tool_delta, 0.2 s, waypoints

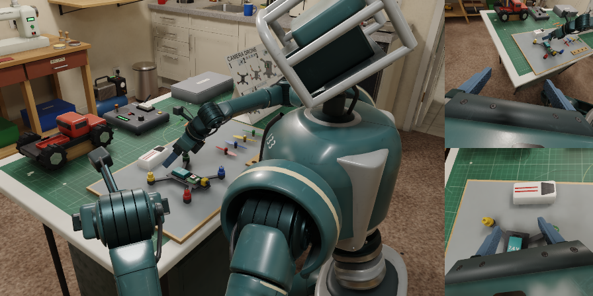R -151 599 1021, -59 78 20, 31 -1 95, 77. L -167 405 501, -27 58 76, 94 1 33, 110. Base. Camera 674, 0 48 87, 100 -1 0

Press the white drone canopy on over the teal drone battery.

R514510508511500485500 B500500500
